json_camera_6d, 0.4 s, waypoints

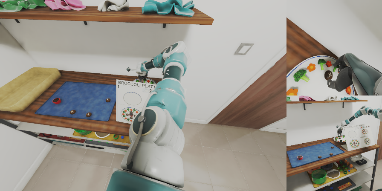R -16 -145 907, 1 66 75, 13 -75 65, 30, tips 15 16 124, 15 78 125, 6 43 71, -10 42 61, -22 41 56. Base. Head -76 48. Camera 641, 0 -67 -75
{"arm": {"position": [-0.016, -0.145, 0.907], "rotation": [-0.992, -0.087, 0.094, 0.128, -0.746, 0.654], "gripper": 0.030, "thumb": [0.015, 0.016, 0.124], "index": [0.015, 0.078, 0.125], "middle": [0.006, 0.043, 0.071], "ring": [-0.010, 0.042, 0.061], "little": [-0.022, 0.041, 0.056]}, "base": [0.000, 0.000, 0.000], "head": [-1.325, 0.837]}

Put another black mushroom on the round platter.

{"arm": {"position": [-0.094, -0.192, 0.832], "rotation": [-1.000, 0.013, 0.003, -0.008, -0.747, 0.665], "gripper": 0.031, "thumb": [0.015, 0.015, 0.124], "index": [0.015, 0.078, 0.125], "middle": [0.006, 0.043, 0.074], "ring": [-0.010, 0.042, 0.064], "little": [-0.022, 0.041, 0.057]}, "base": [0.000, 0.000, 0.000], "head": [-1.325, 0.837]}
